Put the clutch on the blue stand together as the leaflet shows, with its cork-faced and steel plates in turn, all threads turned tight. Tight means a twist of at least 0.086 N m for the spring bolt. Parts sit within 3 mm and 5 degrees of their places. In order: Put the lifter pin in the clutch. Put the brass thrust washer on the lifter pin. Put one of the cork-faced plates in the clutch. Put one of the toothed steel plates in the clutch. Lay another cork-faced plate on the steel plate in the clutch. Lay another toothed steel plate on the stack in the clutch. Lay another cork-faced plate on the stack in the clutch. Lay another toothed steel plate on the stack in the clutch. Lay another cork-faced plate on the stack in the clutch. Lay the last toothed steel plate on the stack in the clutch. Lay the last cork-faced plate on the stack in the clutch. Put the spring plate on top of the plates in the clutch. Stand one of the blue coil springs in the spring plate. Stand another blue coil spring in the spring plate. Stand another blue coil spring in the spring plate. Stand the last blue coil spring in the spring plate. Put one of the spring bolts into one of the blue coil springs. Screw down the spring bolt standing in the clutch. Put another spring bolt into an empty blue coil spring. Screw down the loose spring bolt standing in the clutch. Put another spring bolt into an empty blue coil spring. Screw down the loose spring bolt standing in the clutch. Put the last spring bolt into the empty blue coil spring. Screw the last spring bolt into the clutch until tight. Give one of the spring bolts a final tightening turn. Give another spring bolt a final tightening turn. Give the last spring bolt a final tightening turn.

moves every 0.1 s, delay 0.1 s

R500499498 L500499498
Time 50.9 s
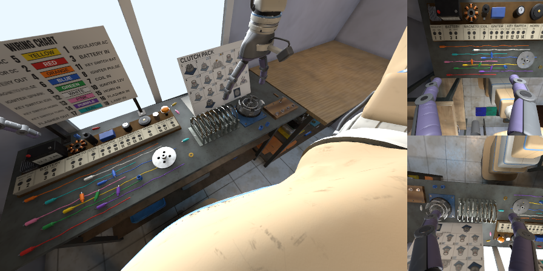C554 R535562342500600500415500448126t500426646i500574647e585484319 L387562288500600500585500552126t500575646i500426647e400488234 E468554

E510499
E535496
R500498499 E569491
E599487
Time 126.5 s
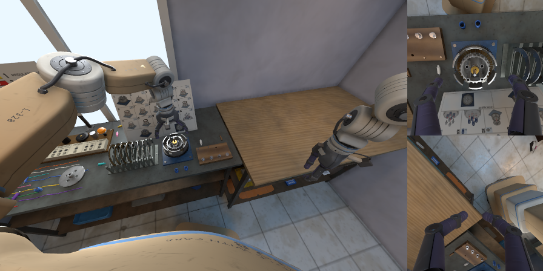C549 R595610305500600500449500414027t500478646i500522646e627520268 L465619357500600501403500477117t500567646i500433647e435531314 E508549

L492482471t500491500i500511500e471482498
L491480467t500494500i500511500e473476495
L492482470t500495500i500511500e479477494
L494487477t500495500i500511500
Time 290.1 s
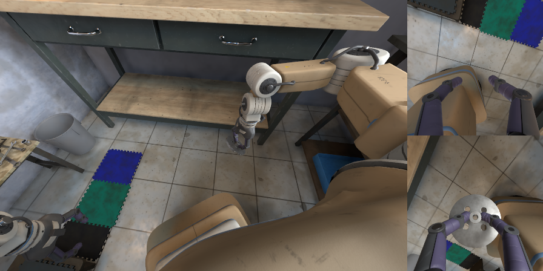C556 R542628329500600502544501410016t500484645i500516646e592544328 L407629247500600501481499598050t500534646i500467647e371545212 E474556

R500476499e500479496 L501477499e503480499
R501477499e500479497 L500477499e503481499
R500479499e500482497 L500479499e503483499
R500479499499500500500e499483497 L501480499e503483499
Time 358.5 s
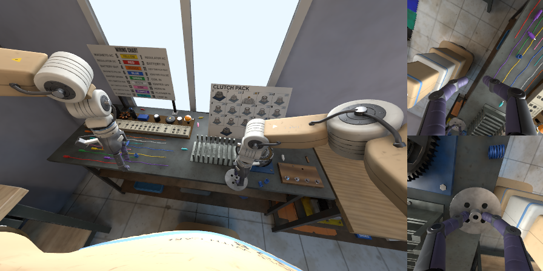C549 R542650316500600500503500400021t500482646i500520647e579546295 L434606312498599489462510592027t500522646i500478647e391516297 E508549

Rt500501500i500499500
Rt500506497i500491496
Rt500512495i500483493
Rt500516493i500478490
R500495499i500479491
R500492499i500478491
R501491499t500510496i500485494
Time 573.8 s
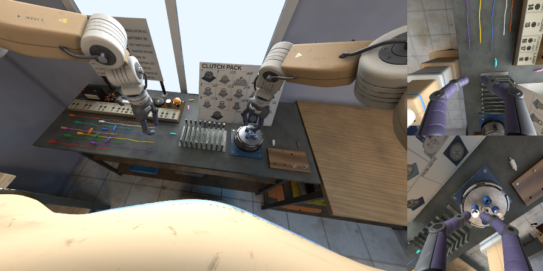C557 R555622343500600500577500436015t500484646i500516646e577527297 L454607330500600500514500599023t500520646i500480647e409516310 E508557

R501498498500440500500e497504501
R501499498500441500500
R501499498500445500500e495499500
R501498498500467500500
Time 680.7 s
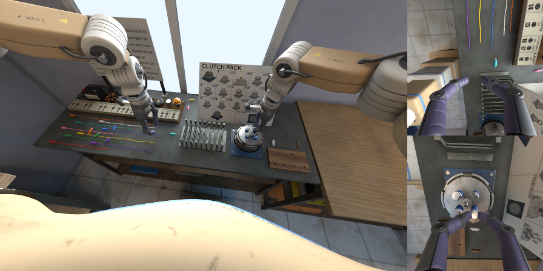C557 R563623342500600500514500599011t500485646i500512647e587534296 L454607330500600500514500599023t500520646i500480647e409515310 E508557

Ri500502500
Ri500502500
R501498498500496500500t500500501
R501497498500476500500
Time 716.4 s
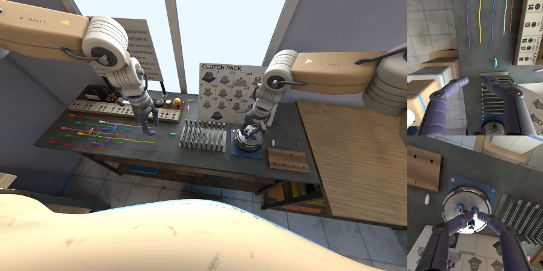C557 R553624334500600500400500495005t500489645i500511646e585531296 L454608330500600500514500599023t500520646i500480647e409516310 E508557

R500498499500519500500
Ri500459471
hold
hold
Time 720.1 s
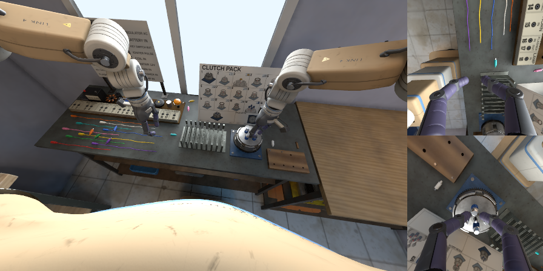C557 R562624333500600500413500451016t500484646i500516646e591524295 L454609330500600500514500599023t500520646i500480647e409517311 E508557

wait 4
R500499499
hold
hold
R500499499
hold
hold
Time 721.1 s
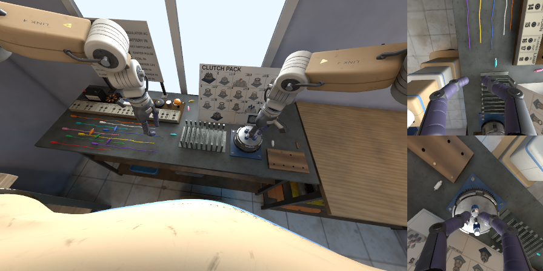C557 R562624333500600500412500452016t500484646i500516646e590525295 L454609330500600500514500599023t500520646i500480647e409517311 E508557

R501502498500499500500
R501504498500498500500t500505500i500495500
R501503498
Rt500505500
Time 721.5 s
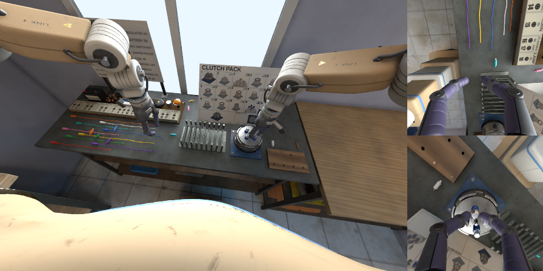C557 R562625333500600500413500450010t500487646i500513647e590526295 L454609330500600500514500599023t500520646i500480647e409517311 E508557

Rt500501500i500499500
Rt500512494i500483492
R500499499t500523487i500468481
R500499499500502500500t500530481i500458470
R500498499500513500500i500459471
R500498499500524500500
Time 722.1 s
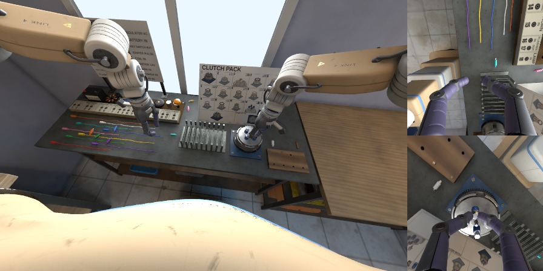C557 R562626333500600500412500453005t500489645i500511646e590526295 L454609330500600500514500599023t500520646i500480647e409517311 E508557

R500498499501518500500t500528483
R500498499501507500500
hold
hold
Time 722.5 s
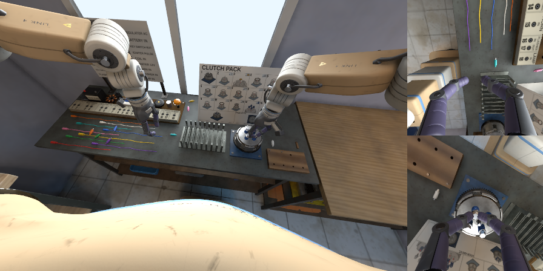C557 R562626333499600500404499472005t500489645i500511646e591528295 L454609330500600500514500599023t500520646i500480647e409517311 E508557

R500498499500520500500
R500498499500539500500
R500498499500547500500
R500498499500544499500
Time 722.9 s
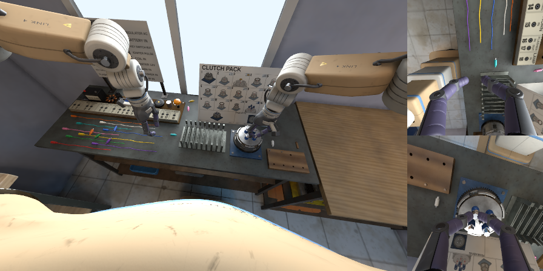C557 R562626333499600500400499509005t500489645i500511646e593531295 L454609330500600500514500599023t500520646i500480647e409517311 E508557

R500498499500528499500
hold
hold
R500498499500501500500
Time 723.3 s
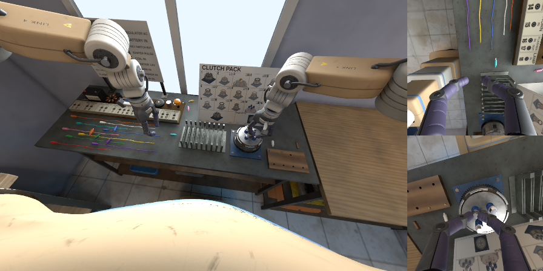C557 R562626333500600500409500541005t500489645i500511646e593532295 L454609330500600500514500599023t500520646i500480647e409517311 E508557

hold
hold
R500498499500519500500e497500502
R500498499500535500500
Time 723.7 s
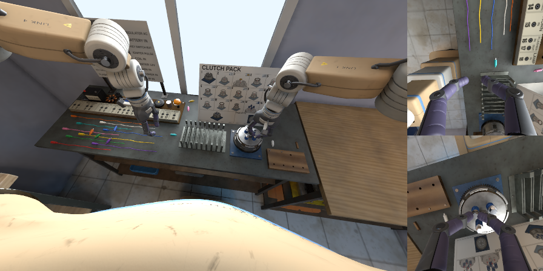C557 R562626333499600500410500544005t500489645i500511646e593532295 L454609330500600500514500599023t500520646i500480647e409517311 E508557

R500498499500526500500
R500498499500510499500
hold
hold
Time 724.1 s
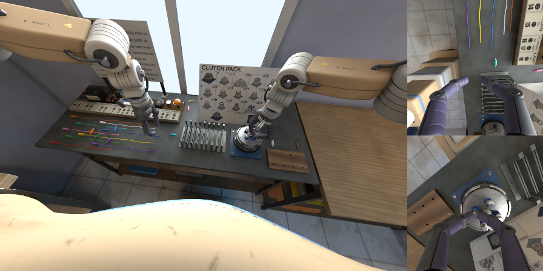C557 R562626333500600500428500569005t500489645i500511646e593533295 L454609330500600500514500599023t500520646i500480647e409517311 E508557

Rt500522488i500467480
Rt500508497i500488495
R500497499t500499500i500501500
Rt500497500i500503500
hold
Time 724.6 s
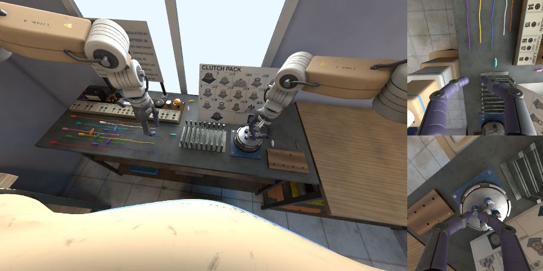C557 R562626333500600500428500569009t500487646i500513646e593533295 L454609330500600500514500599023t500520646i500480647e409517311 E508557

hold
R500497498
R501488497
R502479495t500494500i500506500e504484499
R507473482t500484500i500516500e517473493
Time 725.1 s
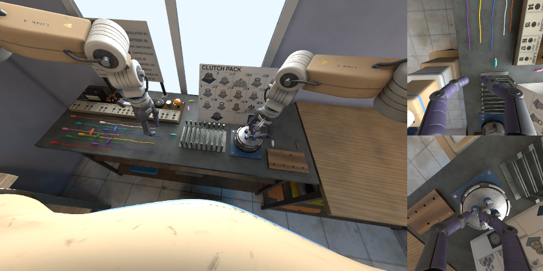C557 R562622332500600500428500569012t500485645i500514646e594530294 L454609330500600500514500599023t500520646i500480647e409517310 E508557

R513473467i500515501e529473487
R517476461t500490500e530474484
R516480462e528479483
R512486470i500502500e520489487
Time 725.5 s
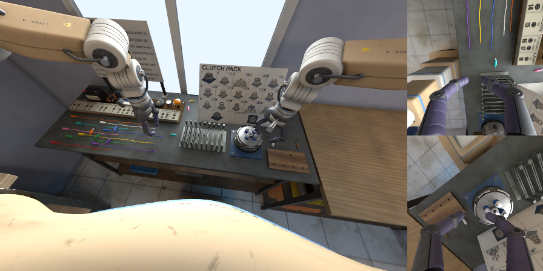C557 R567613322500600501428499569041t500470646i500528647e604521290 L454609330500600500514500599023t500520646i500480647e409517311 E508557

R508490478e515492490
R504494488
hold
hold
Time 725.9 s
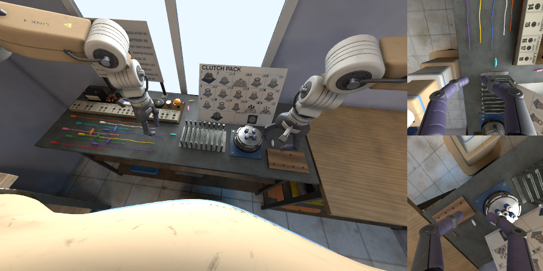C557 R570609313500600500428500569044t500469646i500530647e610516285 L454609330500600500514500599023t500520646i500480647e409517311 E508557

hold
hold
hold
hold
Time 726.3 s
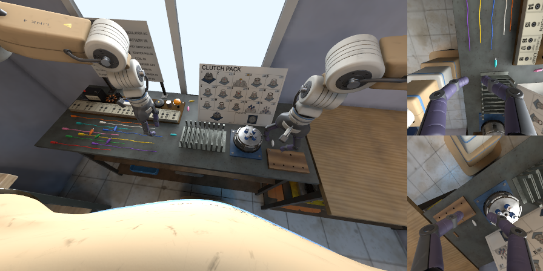C557 R570609313500600500428500569044t500469646i500530647e610516285 L454609330500600500514500599023t500520646i500480647e409517311 E508557

hold
hold
hold
hold
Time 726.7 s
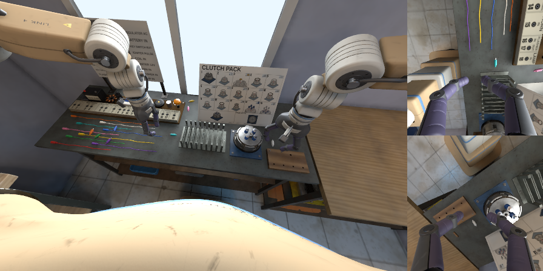C557 R570609313500600500428500569044t500469646i500530647e610516285 L454609330500600500514500599023t500520646i500480647e409517311 E508557

hold
hold
hold
hold
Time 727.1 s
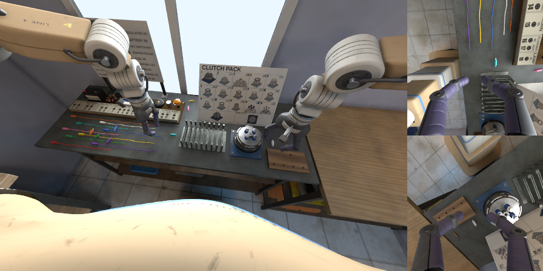C557 R570609313500600500428500569044t500469646i500530647e610516285 L454609330500600500514500599023t500520646i500480647e409517311 E508557

done
